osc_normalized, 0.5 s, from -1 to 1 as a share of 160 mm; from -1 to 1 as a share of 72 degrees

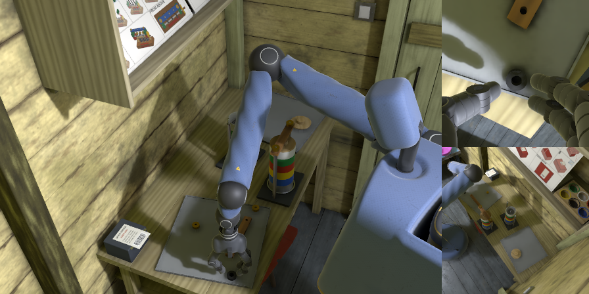R 437 265 60, -1 1 -100, -68 -73 0, 35, tips 0 -30 176, 15 28 178, -15 28 178. Base. Camera -272 932 1432, 56 -52 -65, -71 -70 -5

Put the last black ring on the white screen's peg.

[0.013, -0.005, -0.013, 0.000, 0.000, 0.000, 0.54, 0.000, 0.000, 0.000, 0.000, 0.000, 0.000, 0.000, 0.000, 0.000, 0.000, 0.000, 0.000]
